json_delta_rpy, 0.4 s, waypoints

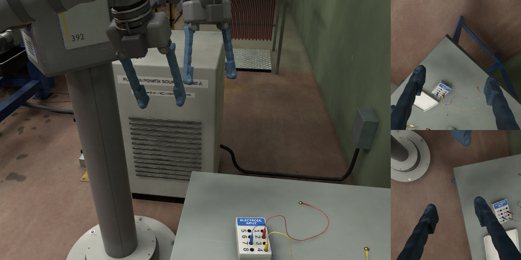R 514 -43 253, -2 25 -97, 74 66 16, 61. L 470 117 242, 24 -12 -96, 21 98 -7, 97. Camera 1034 -351 553, -68 51 -53, 60 80 -1

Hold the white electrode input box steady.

{"right": {"position": {"x": 89.7, "y": 24.0, "z": -40.4}, "rotation": {"roll": 5.6, "pitch": 4.2, "yaw": -24.9}, "grip": 0.36}, "left": {"position": {"x": 88.1, "y": -27.8, "z": -56.4}, "rotation": {"roll": -1.8, "pitch": -8.6, "yaw": -8.3}, "grip": 0.73}}
